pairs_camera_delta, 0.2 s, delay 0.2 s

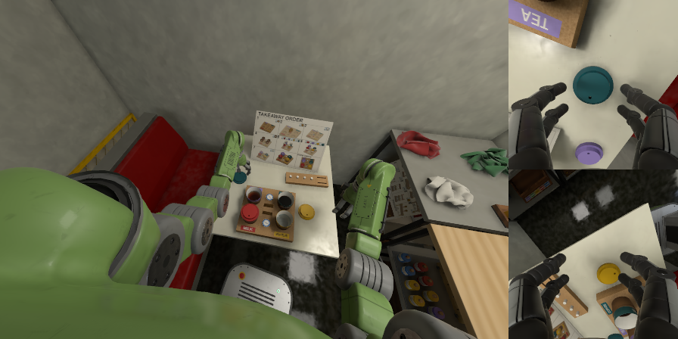R 390 156 747, 0 58 82, -62 64 -46, 79, tips 19 -48 146, 18 48 147, -18 48 147, -18 -48 147. L -87 14 958, 0 58 82, -99 12 -9, 79, tips 19 48 147, 18 -48 147, -18 -48 147, -18 48 147. Base. Camera 854, 0 -58 -82

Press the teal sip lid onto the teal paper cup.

R: position x=+0 y=+0 z=+0 rotation rx=+0.0 ry=+0.1 rz=-0.1 grip=+1 thumb thumb_x=+0 thumb_y=+0 thumb_z=+0 index index_x=+0 index_y=+0 index_z=+0 middle middle_x=+0 middle_y=+1 middle_z=+0 ring ring_x=+0 ring_y=+0 ring_z=+0 | L: position x=+2 y=+12 z=+16 grip=+1 thumb thumb_x=+0 thumb_y=-1 thumb_z=+0 index index_x=+0 index_y=+0 index_z=+0 middle middle_x=+0 middle_y=+0 middle_z=+0 ring ring_x=+0 ring_y=+0 ring_z=+0 | base forward=+0 left=+0 turn_left=+0.0
